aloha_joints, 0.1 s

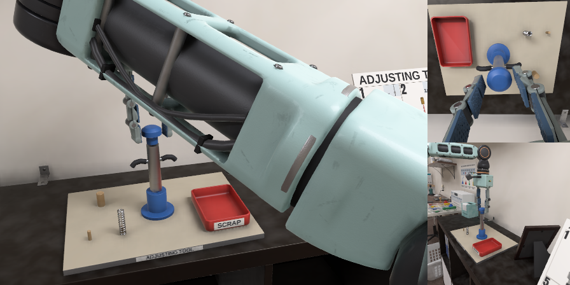R joints -44 69 -82 64 -112 -91 145, 641 126 195, 1 0 -100, -27 96 0, 49. Torso joints 322. Camera -97 190 466, 90 -22 -38, -25 -97 -1
[-0.768, 1.208, -1.431, 1.123, -1.948, -1.596, 2.529, 0.35, 0.322]

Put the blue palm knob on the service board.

[-0.761, 1.220, -1.448, 1.115, -1.927, -1.616, 2.814, 0.35, 0.322]
